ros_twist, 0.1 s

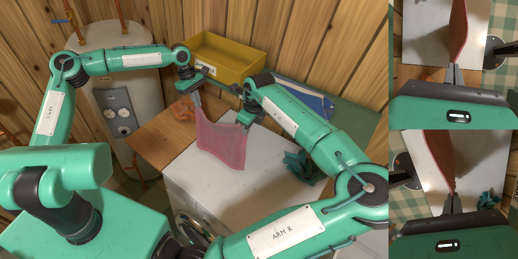R 563 -241 286, 2 6 -100, 96 -29 0, 3. L 626 -24 290, -11 -36 -93, -93 36 -3, 2. Base. Camera 11 -306 899, 59 29 -75, 41 -91 -3

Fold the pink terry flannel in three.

right_twist: {linear: {x: 0.000, y: 0.000, z: 0.000}, angular: {x: 0.00, y: 0.00, z: 0.00}}
right_gripper: {position: 0.000}
left_twist: {linear: {x: 0.000, y: 0.000, z: 0.000}, angular: {x: 0.00, y: 0.00, z: 0.00}}
left_gripper: {position: 0.001}
cmd_vel: {linear: {x: 0.000, y: 0.000}, angular: {z: 0.00}}
